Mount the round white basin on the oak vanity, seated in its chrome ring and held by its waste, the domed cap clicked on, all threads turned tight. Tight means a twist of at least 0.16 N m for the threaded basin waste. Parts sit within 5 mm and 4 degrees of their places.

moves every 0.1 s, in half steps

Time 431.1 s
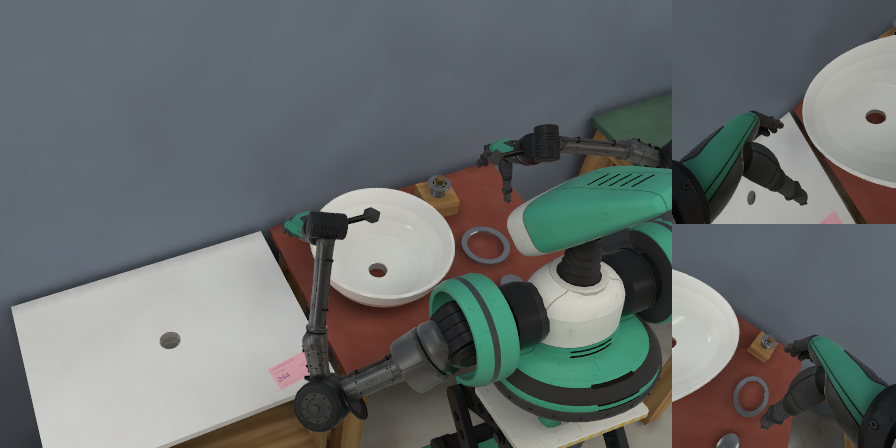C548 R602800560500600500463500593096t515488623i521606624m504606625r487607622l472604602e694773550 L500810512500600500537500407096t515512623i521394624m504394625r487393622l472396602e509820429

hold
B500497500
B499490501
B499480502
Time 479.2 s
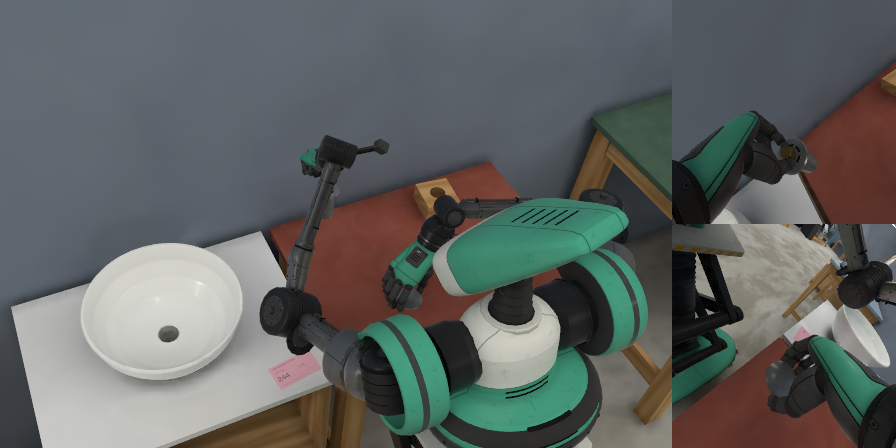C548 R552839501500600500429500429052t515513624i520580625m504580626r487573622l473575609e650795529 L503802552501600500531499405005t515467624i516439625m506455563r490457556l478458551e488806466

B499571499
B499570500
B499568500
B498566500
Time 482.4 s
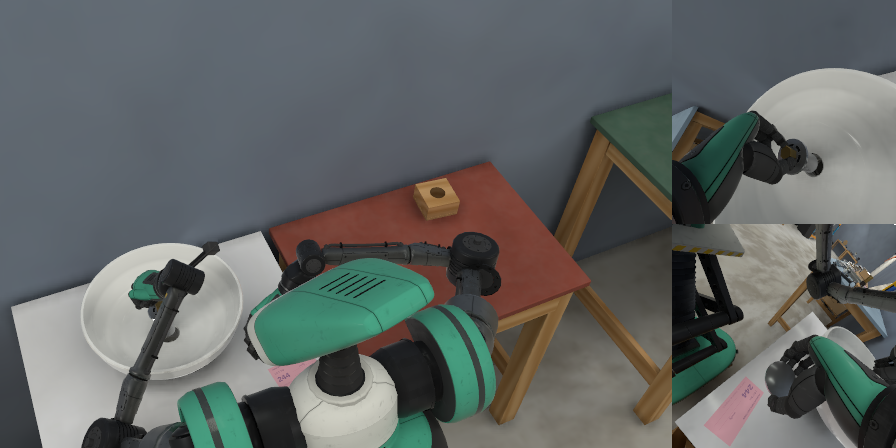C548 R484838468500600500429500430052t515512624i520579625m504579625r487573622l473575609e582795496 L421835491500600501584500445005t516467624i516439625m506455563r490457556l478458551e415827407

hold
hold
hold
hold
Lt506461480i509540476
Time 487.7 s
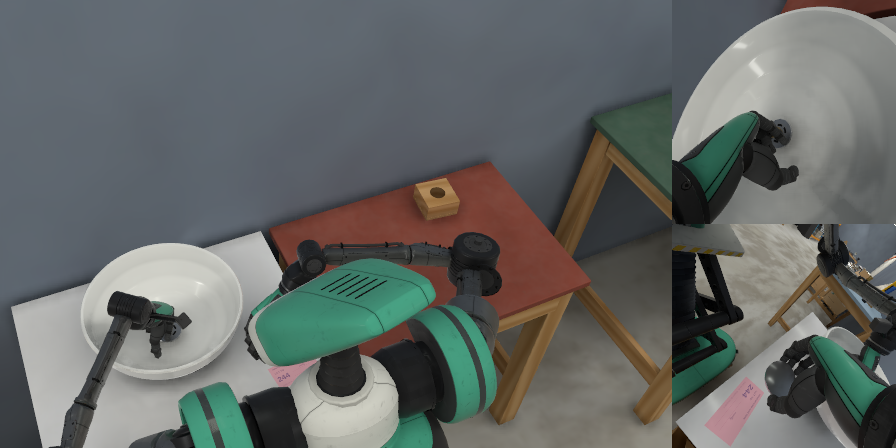C548 R484838468500600500429500430052t516512624i521580625m504580626r487573622l473575609e582795496 L420853479496598480482479404022t515480625i516429626m506456574r490460566l478461559e400814385

L447508526497494500500
L471506548498494499500
L498504556500494500500i499494500
L531504547502494501500i499492501
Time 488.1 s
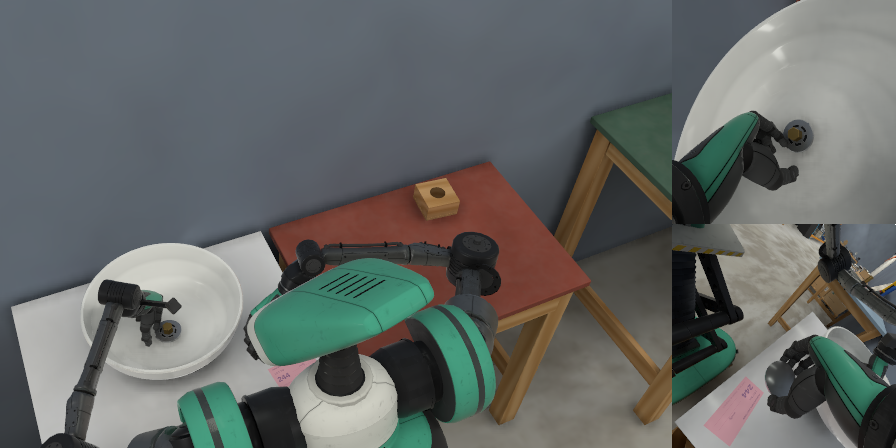C548 R484838468500600500429500430052t515512624i521580625m504580626r487573622l473575609e582795496 L415854488498598479486479403021t515480625i515432625m506456574r490460566l478461559e401816392

L551504529500494500500i499491501
L560504500500494500500i499492501
L553506474i499493501
L534506453500496500500i499493501
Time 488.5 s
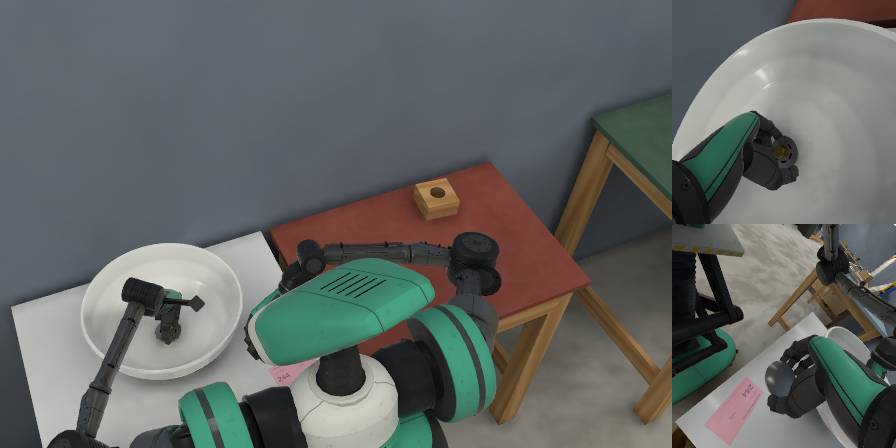C548 R484838468500600500429500430052t515512624i521580625m504580626r487573622l473575609e582795496 L426854487498598480489479403023t515480625i514427625m506456574r490460566l478461559e403818395

L509506442498494499500
L480508449497494500500
L457510464497494500500i501500500
L444510493497494500500i500501500
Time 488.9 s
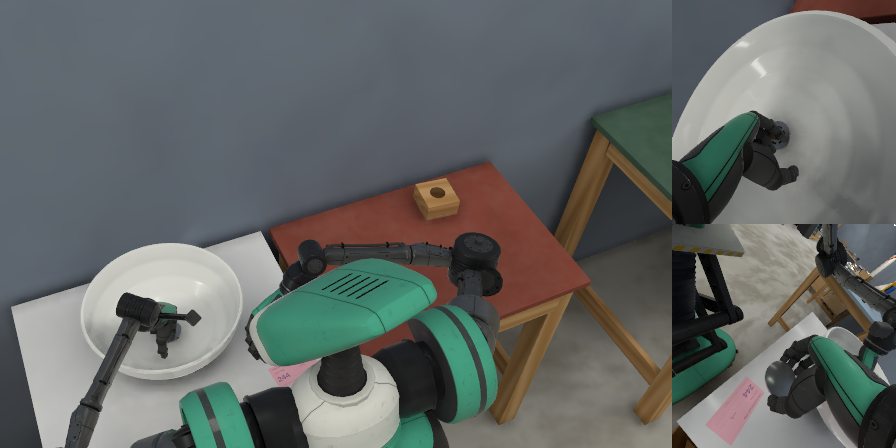C548 R484838468500600500429500430052t515512624i521580625m504580626r487573622l473575609e582795496 L423853479499598480492480402025t515480625i517424626m506456574r490460566l478461559e400816385

L438512519497492500500i498502499
Rt499509500 L455512546497492500500
L489508558497494500500i498496500
L523504550499494502500
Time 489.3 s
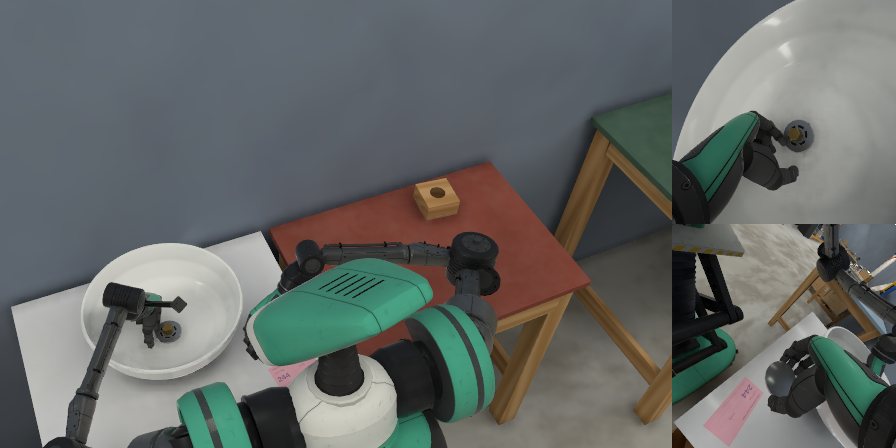C548 R483839468500600500429500430052t514512625i521579625m504580626r487573622l473575609e582795496 L415854488500598479497479402022t515480625i515430624m506456574r490460566l478461559e401816391

L547504534500494500500i499493501
L559506507500494500500i499494501
L555506481500494500500i500495501
L538506457498494499500
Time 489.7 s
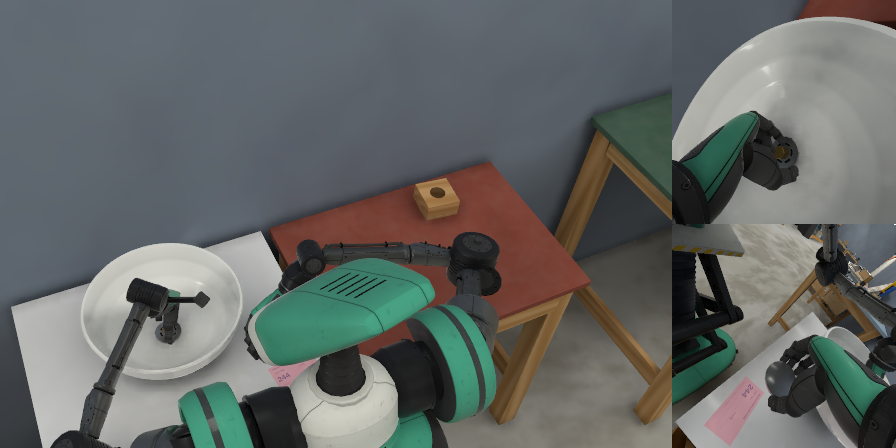C548 R484838468500600500429500430052t514512625i521579625m504580626r487573622l473575609e582795496 L426854488500598480502480402024t515480625i514425625m506456574r490460566l478461559e404819395

L516508443498494499500e484490450
Rt502509499 L485508446e481480445
L460510457497496500500i501501500
L445508485497494500500i500501500
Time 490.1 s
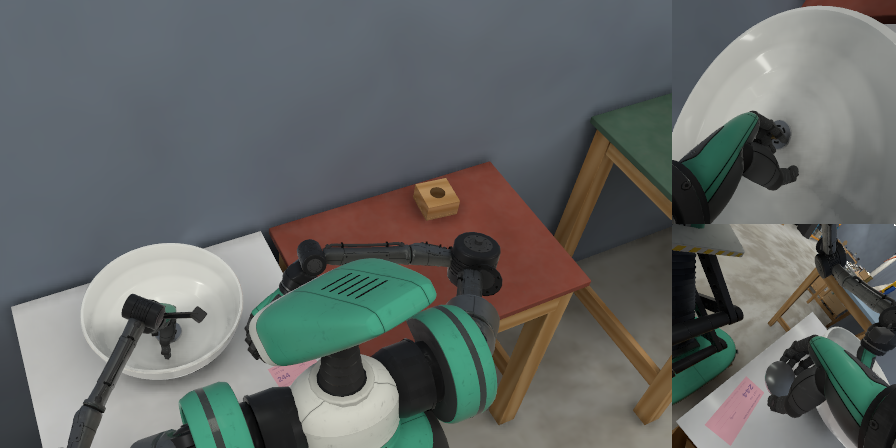C548 R484838468500600500429500430052t515512624i521579625m504580626r487573622l473575609e582795496 L423854479501598480504480402024t515480625i517426626m506456574r490460566l478461559e401816385

L440510513497492500500
L456508541498492499500i498496500
L484506557498494499500
L518504554497494500500i499493501
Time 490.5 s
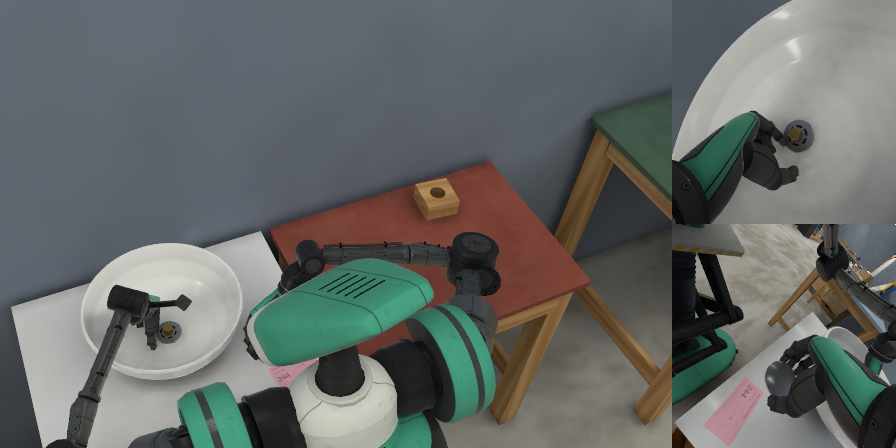C548 R484838468500600500429500430052t515512624i521579625m504580626r487573622l473575609e582795496 L416855487503598479509479403021t515480625i515430625m506456574r490460566l478461559e401817390

L544504541499494502500i499492501
L558506514500494500500i499493501
L558506486500496500500i499494501
L543506460500496500500i500494501
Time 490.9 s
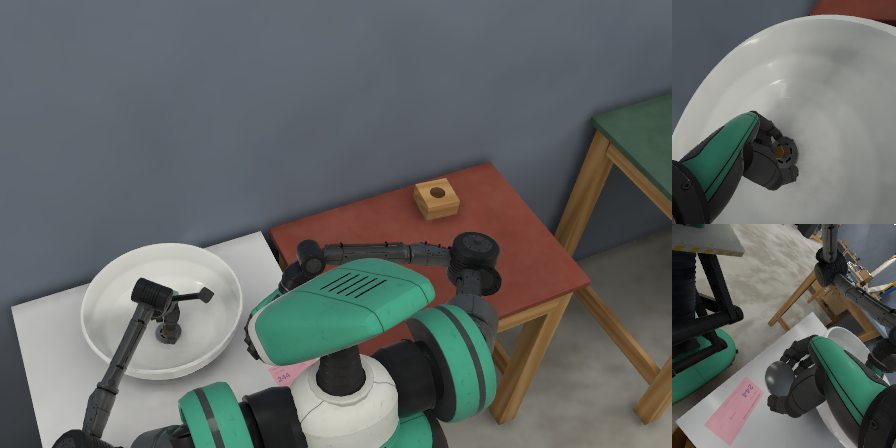C548 R484838468500600500429500430052t515512624i521579625m504580626r487573622l473575609e582795496 L426855489503598479513479403024t515480625i514426625m506456574r490460566l478461559e405820396

L522508445498494499500
L491508446498494499500
L466510454498494499500
L447510480497494500500i500501500
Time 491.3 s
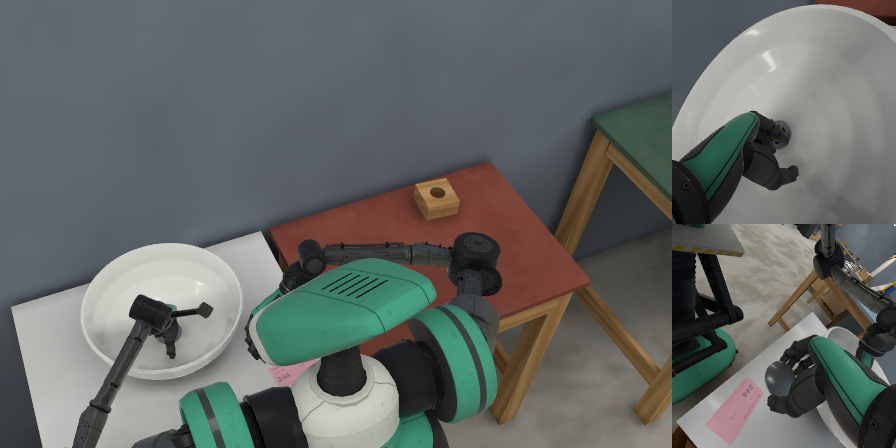C548 R484838468500600500429500430052t515512624i521579625m504580626r487573622l473575609e582795496 L425855479504598481516480403024t515480625i517425626m506456574r490460566l478461559e402818386

L438510506
L448508535497492500500
L477506553498492499500i498494500
L511506556498494499500i498493501
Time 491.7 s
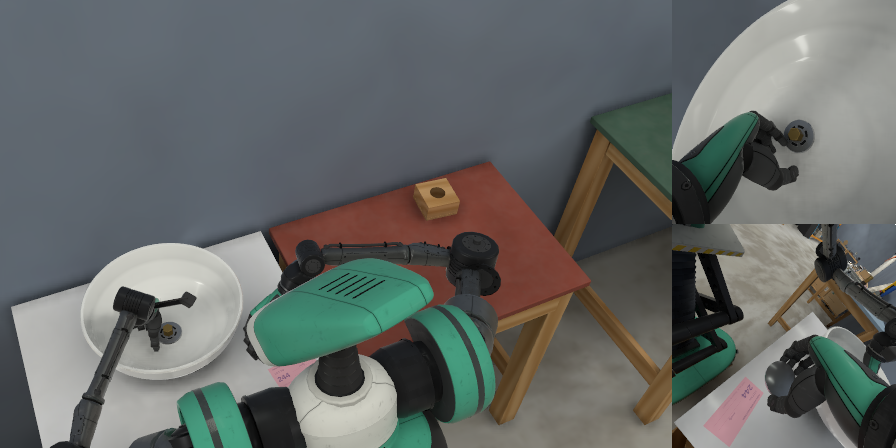C548 R484838468500600500429500430052t515512624i521579625m504580626r487573622l473575609e582795496 L416855486505598480521479405022t515480625i515430625m506456574r490460566l478461559e402818389

L537506546500496500500i498492501
L556506520500494500500i499493501
L560506493
Rt499509499 L549508465498496499500i500495501
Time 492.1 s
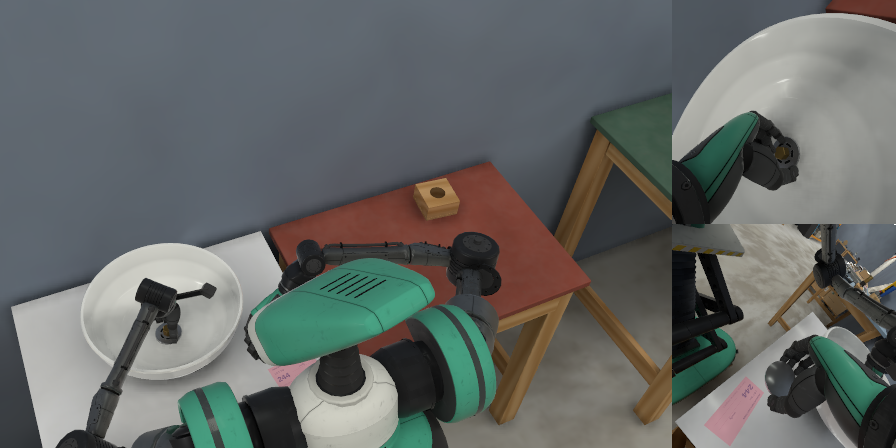C548 R484838468500600500429500430052t515512624i521579625m504580626r487573622l473575609e582795496 L426855489505598481525480405025t515480625i513422626m506456574r490460566l478461559e406821396

L534508453498494499500i501498500e491498467
L520502470497488497500i502503500e496498483
L511496499498480499500i503508500
L491494529507476504500i502508500
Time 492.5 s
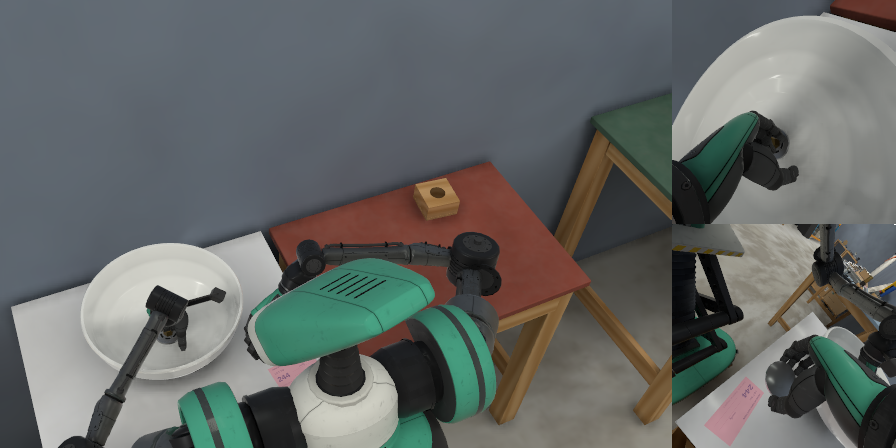C548 R484838468500600500429500430052t514512624i521579625m504580626r487573622l473575609e582795496 L430854486507598482535481408025t515480625i515423626m506456574r490460566l478461559e405821393

Rt502509499 L474496544519476508500
L460506529524476512500i500503500
L458514507524478512500
L471510494516486508500
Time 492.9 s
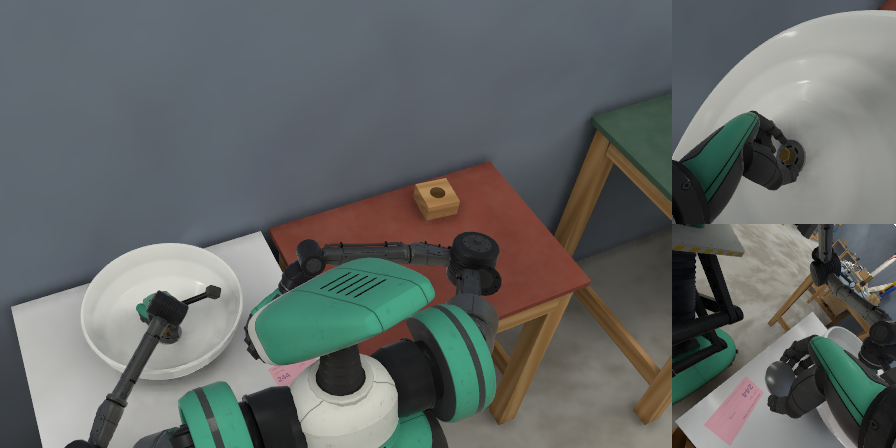C548 R484838468500600500429500430052t515512624i521579625m504580626r487573622l473575609e582795496 L422856492501600498550498413023t515480625i516426626m506456574r490460566l478461559e406823392

L490504497
hold
L502500501
hold
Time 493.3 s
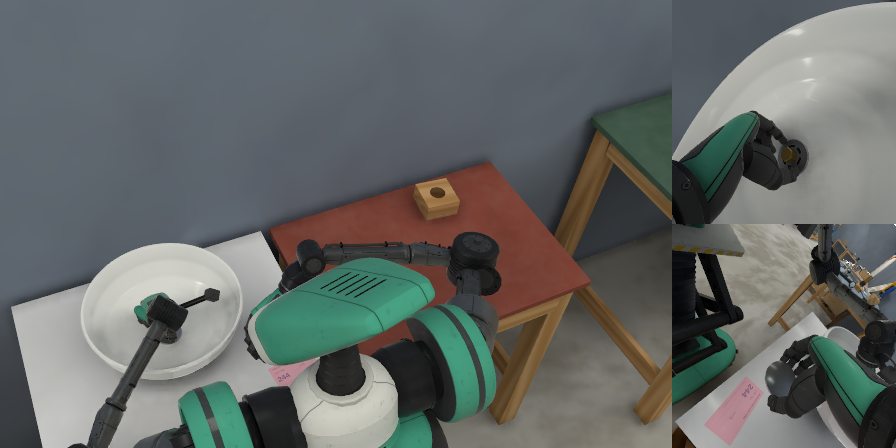C548 R484838468500600500429500430052t515512624i521579625m504580626r487573622l473575609e582795496 L421856492501600500551499414023t515480625i516427626m506456574r490460566l478461559e406823390

L498500499500508500500
L497498497500514500500t500497500i500504500
Lt500495500i500506500
Li500506500
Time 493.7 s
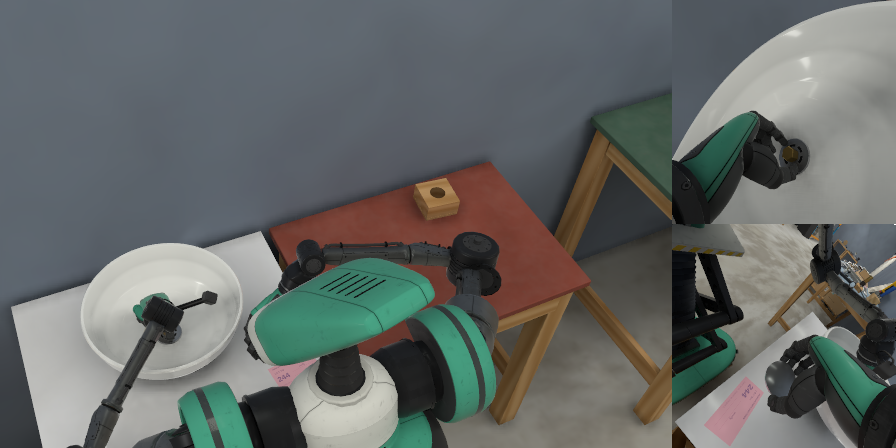C548 R484838468500600500429500430052t515512624i521579625m504580626r487573622l473575609e582795496 L421856491501600499545499411018t515477625i516431626m506456574r490460566l478461559e405822389

Lt500495500i500507500
L500500500t500495500i500507500
Lt500495500i500507500
Lt499495500i500507500
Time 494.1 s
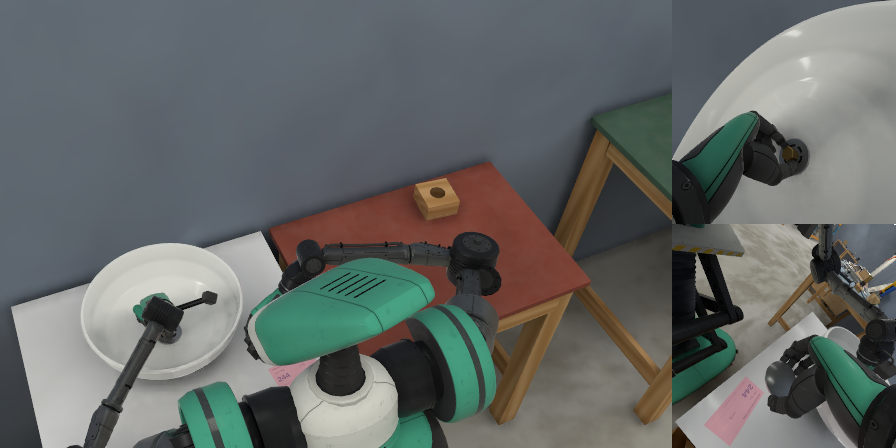C548 R484838468500600500429500430052t515512624i521579625m504580626r487573622l473575609e582795496 L421856491501600500545499411009t515472625i516438626m506456574r490460566l478461559e405822389

Lt500495500i501507500
Lt500494498i501508497
Lt502481494i504520492m500500497r500500498l501500498
Lt503470487i506530484r500500497
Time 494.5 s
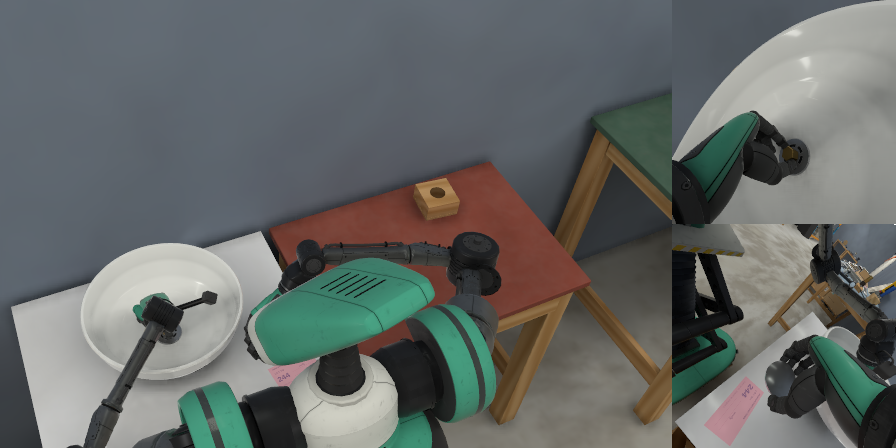C548 R484838468500600500429500430052t515512624i521579625m504580626r487573622l473575609e582795496 L421856491501600499546499411006t515470624i517441626m506456573r490460565l479461558e405822389

Lt504467486i506533483m500500497l501499497
L501498498500504500500t503467485i505533482m500500497r500500497
L501498498500518500500m500500497r500500497l501500498
L500500500500532500500m500500497l500500498
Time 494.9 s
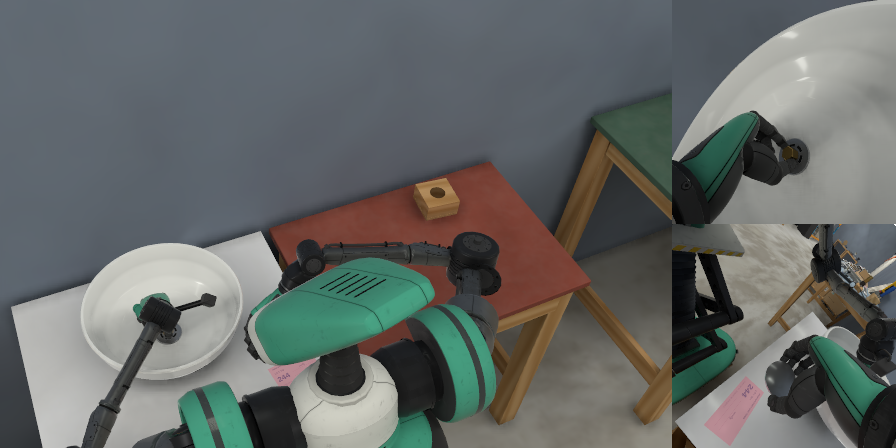C548 R484838468500600500429500430052t515512624i521579625m504580626r487573622l473575609e582795496 L421856491501600499538499408005t516469624i516441626m506456569r490460561l479460555e405821388

L500498500501540498500m500500497r500500497l500500498
L500498500501542498500
L503500500500542500500m500500497r500499497l500499498
L503498500500542500500
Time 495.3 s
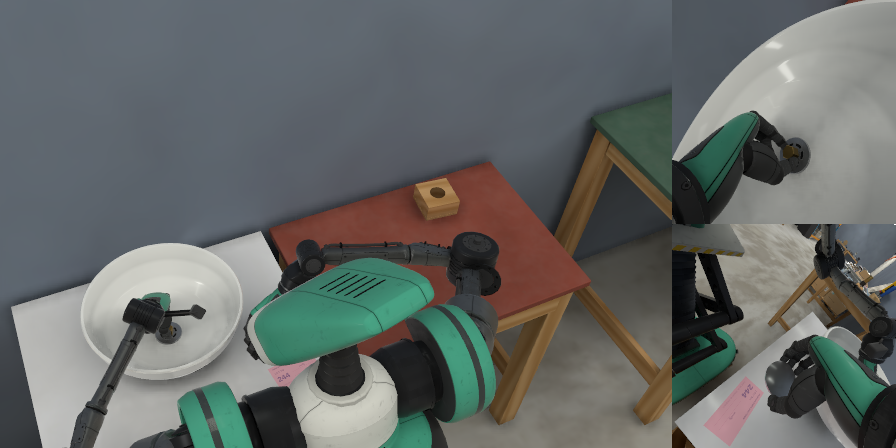C548 R484838468500600500429500430052t515512624i521579625m504580626r487573622l473575609e582795496 L420856491500600499510499401005t521469624i516441626m507456566r490459558l479460553e402818386

L503498500501542498500t497468486m500500497l500499498
L503500500501540498500r499499498
L504498498501526498500
Lt493468486i507534482m500499498l500499499
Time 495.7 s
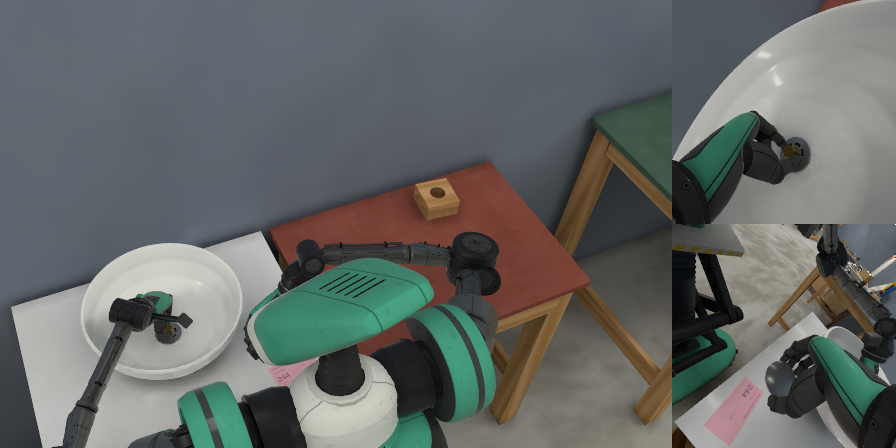C548 R484839468500600500429500430052t515512624i521579625m504580626r487573622l473575609e582795496 L420856492500600500488500401004t524468624i516441626m507456564r490458556l478459551e400815385

hold
L506498499500502500500t491469486m500499499r500499499
hold
L506498499500504500500t490469486r500499500
L506498499498514499500
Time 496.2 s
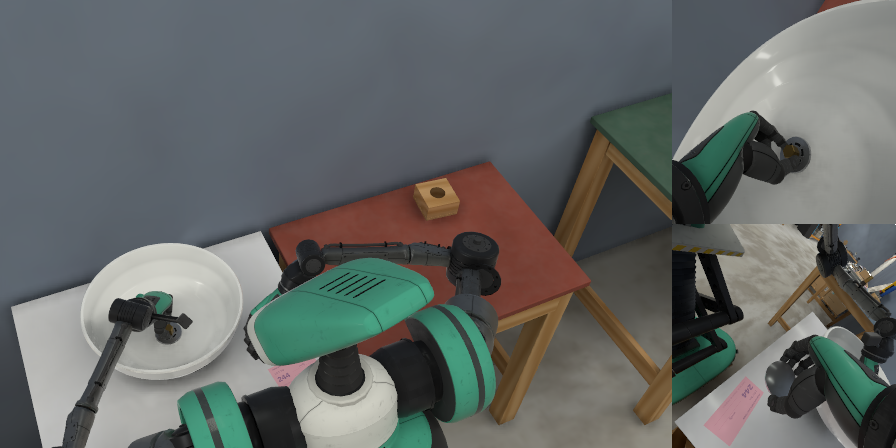C548 R484838468500600500429500430052t515512624i521579625m504580626r487573622l473575609e582795496 L420856492500600500487500401005t524468624i516441626m507455562r490457556l478458551e400815385

L504498498498522499500
L504498498500518500500t488469486i507535481
hold
hold
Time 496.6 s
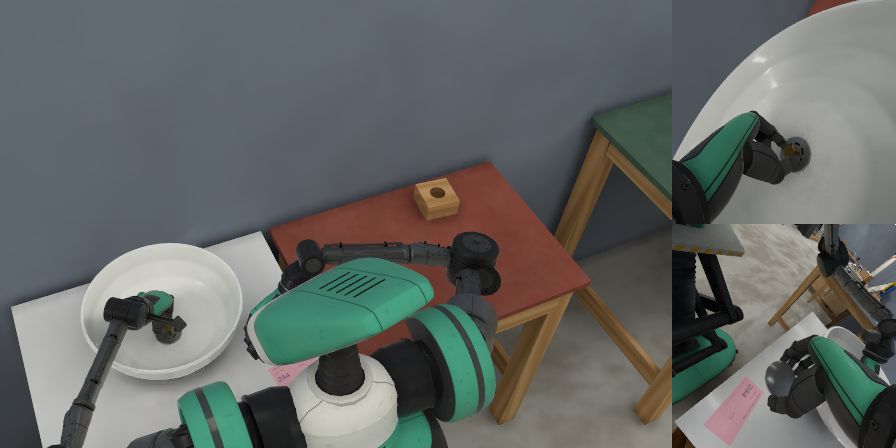C548 R484839468500600500429500430052t515512624i521579625m504580626r487573622l473575609e582795496 L420856492500600500478500403005t524468624i516441626m507455562r490457556l478458551e400815386

L501498498500500500500
Lt486469486
hold
hold
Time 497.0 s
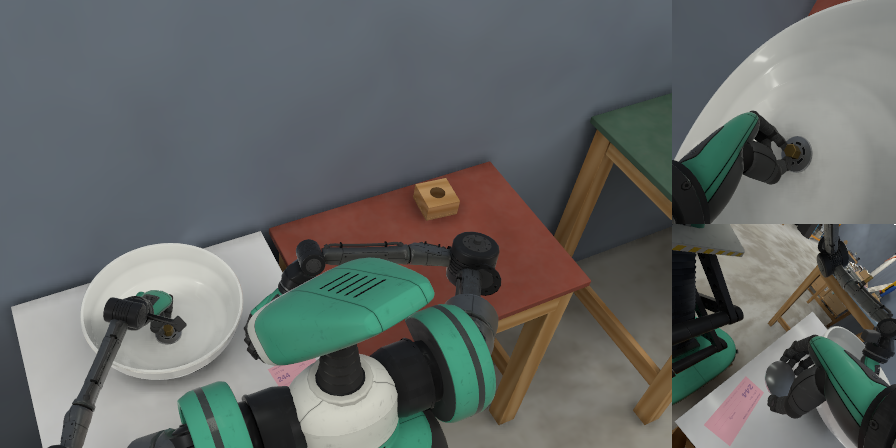C548 R484839468500600500429500430052t515512624i521579625m504580626r487573622l473575609e582795496 L420856492500600501478501402000t508453618i516444625m507455562r490457556l478458551e400815386

Lt509486493i506530483
Lt510493498i506529484
Lt510493498
hold
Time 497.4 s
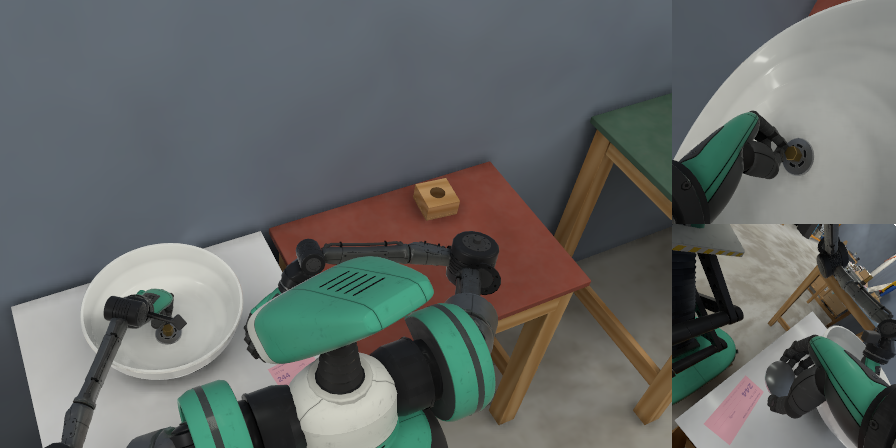C548 R484839469500600500429500430052t515512624i521579625m504580626r487573622l473575609e582795496 L420857493500600501478501402000t509445615i517446625m507455562r490457556l478458551e400815386

Lt508495497i506528486
Lt507506502i504514494m500502503r500501502l501501502
Lt503524506i501492501m500503506r500501504l500501504
Rt500509499m501497499 Lt501534507i498480502m500501508r500502508l501503508
Lt503535507i496480501
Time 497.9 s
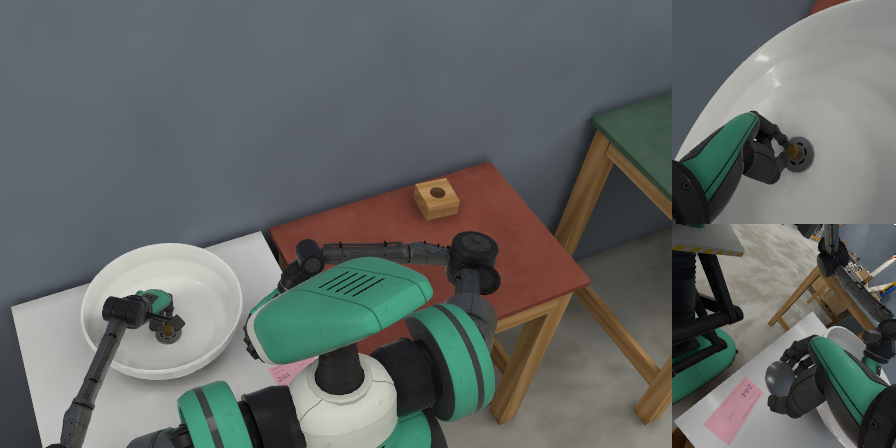C548 R483839468500600500429500429052t515512624i521579625m504580625r487573622l473575609e582795496 L419856492500600500478500402000t509463620i519438626m507457568r490459560l478460555e400815386

Lt507527503i496484499m499499506
Lt504508501i498495499r500500502
Lt501499500i499501499r500500502l500500501
Lt499494501m500500501
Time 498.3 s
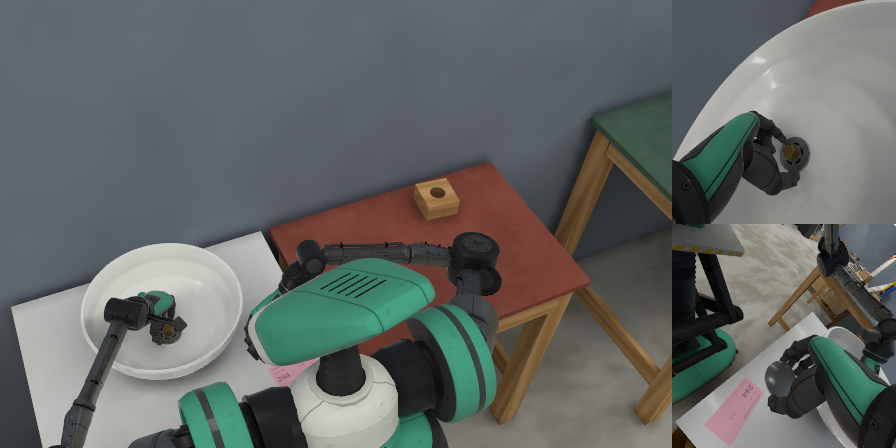C548 R484839468500600500429500430052t515512624i521579625m505579625r487573622l473575609e582795496 L420856491500600500478500403029t515484623i515424626m506456574r490459565l479461559e400815385

hold
hold
L503498500
L504496498498502499500t501499500i500501500
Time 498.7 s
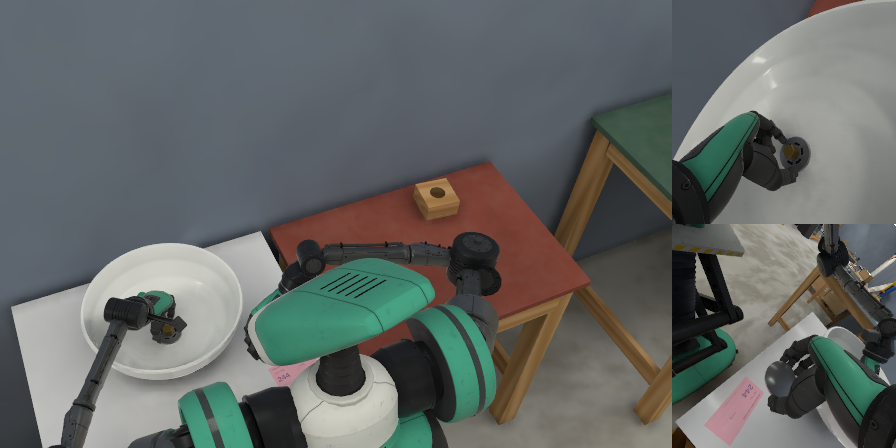C548 R484838468500600500429500430052t515512624i521579625m505579625r487573622l473575609e582795496 L420856491500600500478500403024t514480624i515426626m506456574r490459566l479461560e400815386

L503492500
R496492502500502500500 L500486500
R477460509500510500500 L495472496
R455426517500518500500 L489456494500498500500
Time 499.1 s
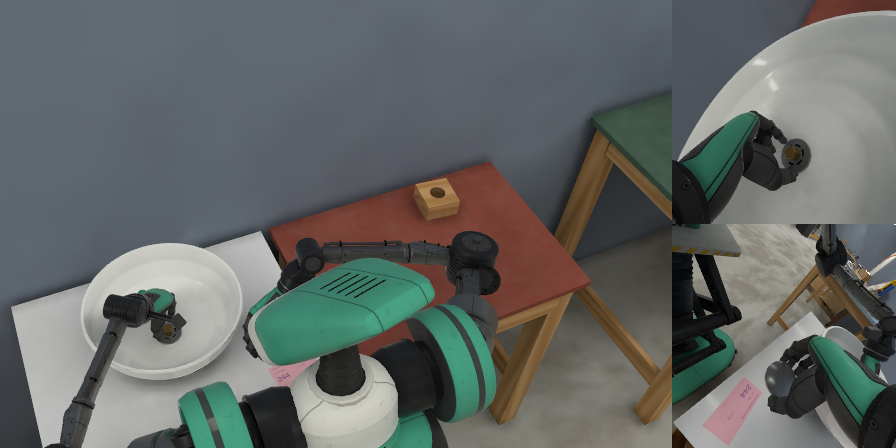C548 R482836469500600500427500432052t515512624i521579625m505579625r487573622l473575609e580794497 L421853491500600499477499403023t515480624i516426626m506456574r490459566l479461560e399814386

R436416525500526500500 L476452491500496500500
R425430529500532500500 L468456489500496500500
R414456532500536500500 L462462489500494500500
R407478537500540500500e430476507 L464460491500494500500
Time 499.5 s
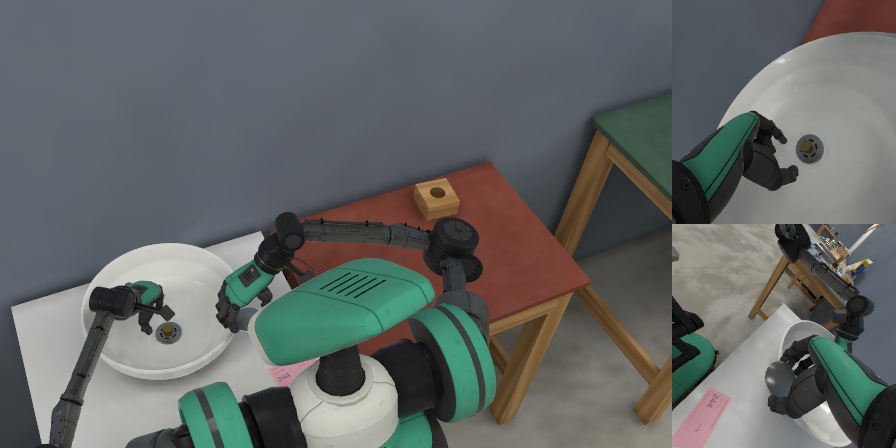C548 R467822475501600500414500448052t515512624i521579625m505579625r487573622l473575609e568788500 L415844489500600499480500402023t515480624i516426626m506456574r490459566l479461560e397810384

R402506541502542501500e429484501 L460462493500494500500
R400526539502544501500e430494497 L457462493500494500500
R404546535502544501500e430506491 L455464494500494500500
R406560532502542501500e431514487 L456466497500494500500
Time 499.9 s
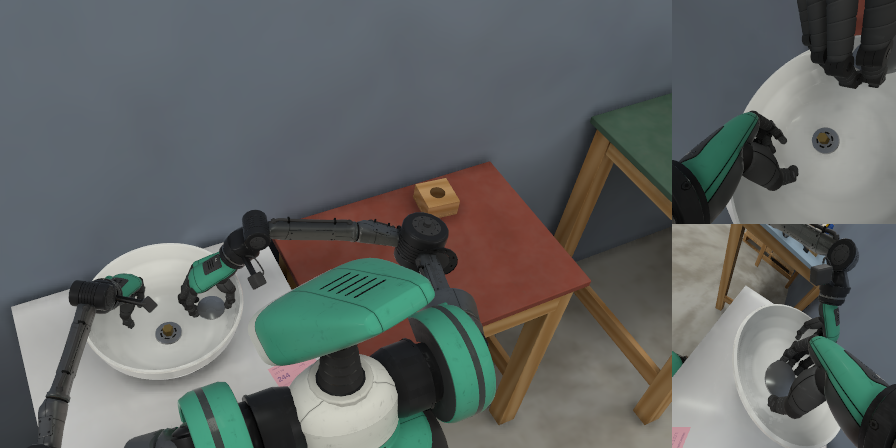C548 R447826483501600499403501476052t515512624i521579625m505579625r487573622l473575609e553786499 L406837488500600500484500401023t515480624i516426626m506456574r490459566l479461560e395806382

R409570529502542501500e428518480 L453464500500494500500
R410574527502542501500t501509500m500497500e425522475 L453466500500494500500
R410574527502542501500e423524468 L452464505500494500500
R417570525503540503500e424524463 L455470504
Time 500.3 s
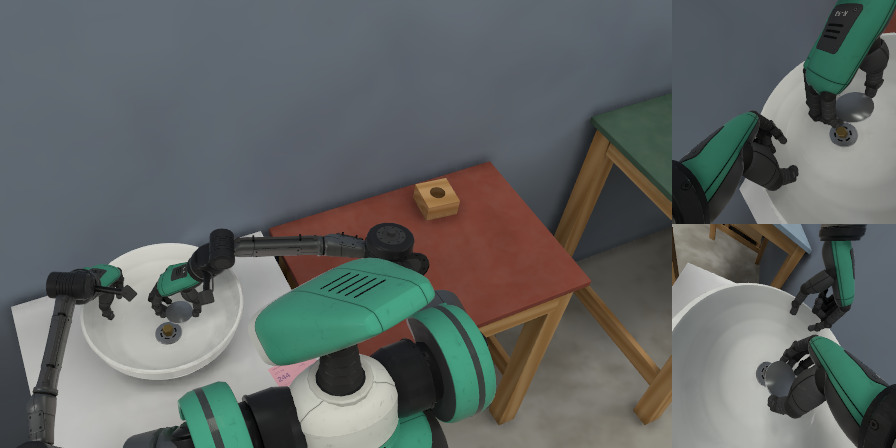C548 R428840489501600499400501506052t515512624i521579625m505579625r487573622l473575609e537790494 L396830488501600500489500401023t515480624i516426626m506456574r490459566l479461560e394803384

R447546514503526503500e452514473 L472478506500498500500
R481520505
hold
hold
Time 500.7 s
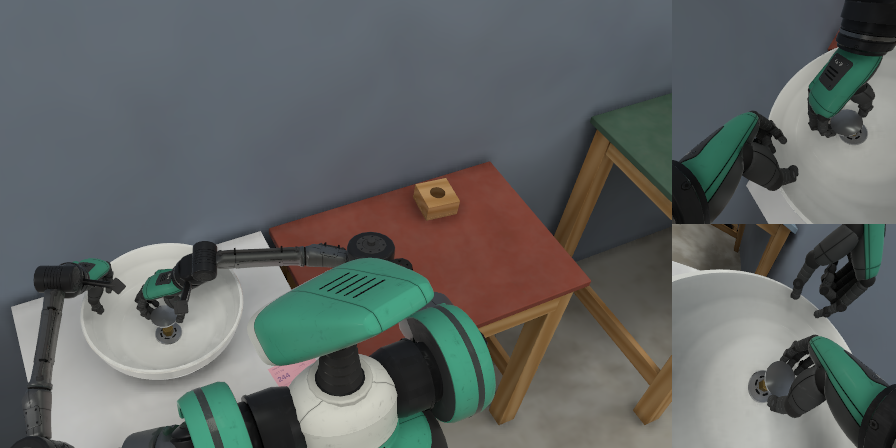C548 R421846491500600500401500517052t515512624i521579625m505579626r487573622l473575609e530792491 L393827489501600500490500401023t515480624i516426626m506456574r490459566l479461560e394802385

hold
hold
L498500499
R500500500
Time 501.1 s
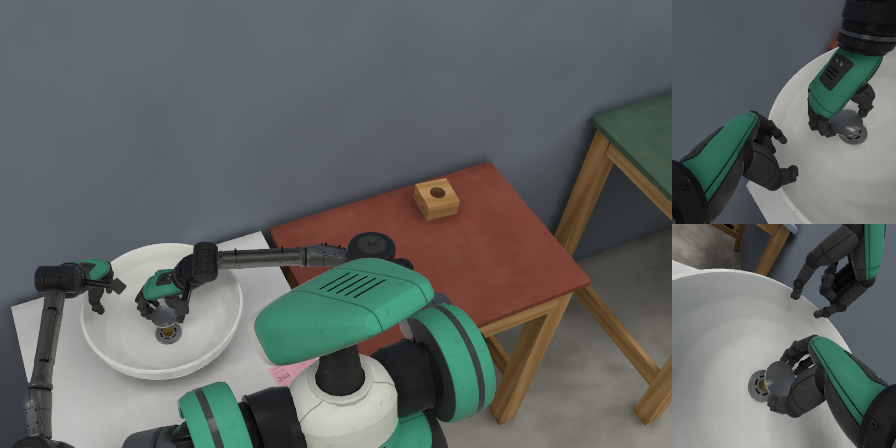C548 R421846491500600500401500517052t515512624i521579625m505579626r487573622l473575609e530792491 L393827489501600499489500401023t515480624i516426626m506456574r490459566l479461560e394802385

hold
hold
hold
R502516494
R506530489
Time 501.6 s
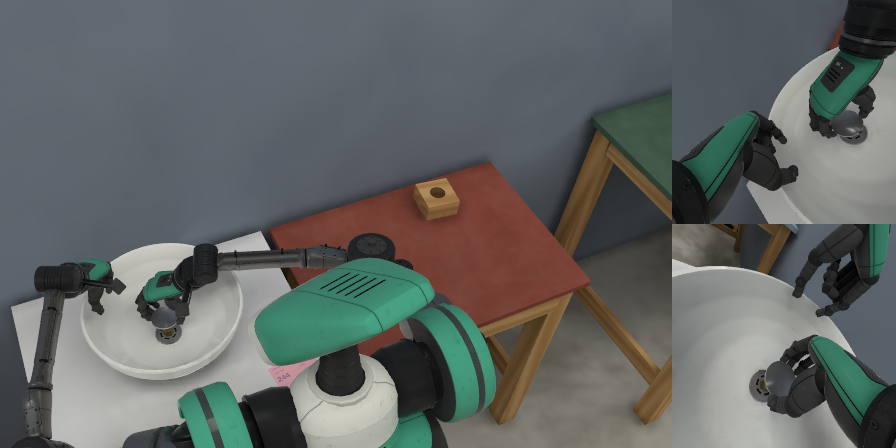C548 R421849490500600500401500517052t515512624i521579625m505579626r487573622l473575609e530793491 L393827489501600500490500401023t515480624i516426626m506456574r490459566l479461560e394802385

R506532492
R503520500
R500512500
R500510500
